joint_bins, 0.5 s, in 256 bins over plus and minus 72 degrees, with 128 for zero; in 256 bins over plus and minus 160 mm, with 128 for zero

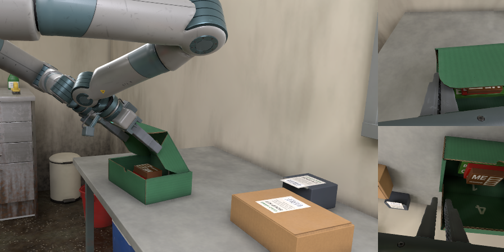R joints 92 23 -128 138 -159 96 132, 546 -119 171, 76 -2 -65, 5 100 3, 15. L joints 63 33 -96 133 10 -100 100, 570 112 151, 77 1 -64, 5 -100 4, 2. Torso joints 789. Base. Camera -23 -1005 434, 60 77 -19, 79 -61 4

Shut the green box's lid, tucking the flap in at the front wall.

158 144 128 115 188 76 71 60 128 128 128 128 128 128 128 0 129 128 128 128
